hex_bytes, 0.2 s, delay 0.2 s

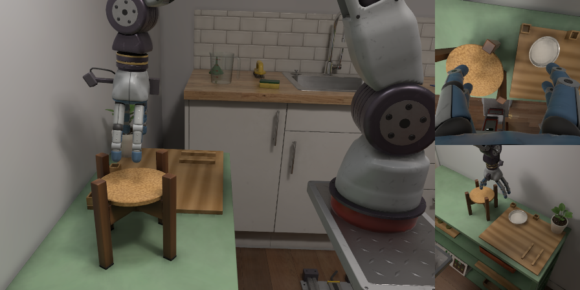R -171 259 684, -7 100 1, -12 -2 99, 126, tips 19 -75 145, 18 74 146, -18 74 146, -18 -76 145. Camera 451, 1 36 93, 100 -3 0

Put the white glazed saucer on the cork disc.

865A138F47E88008B70008007E280180080080080080080080081C808
